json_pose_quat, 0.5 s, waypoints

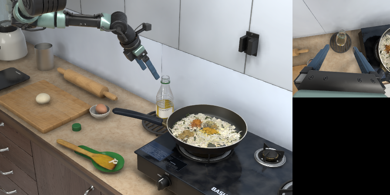R 338 350 259, 43 27 -86, 52 -86 -1, 80. Camera 316 -1147 994, 1 87 -49, 100 -1 0
{"arm": {"position": [0.338, 0.350, 0.259], "rotation": [0.073, -0.930, -0.259, -0.250], "gripper": 0.080}}

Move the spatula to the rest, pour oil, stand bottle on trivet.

{"arm": {"position": [0.334, 0.347, 0.270], "rotation": [0.074, -0.931, -0.258, -0.249]}}
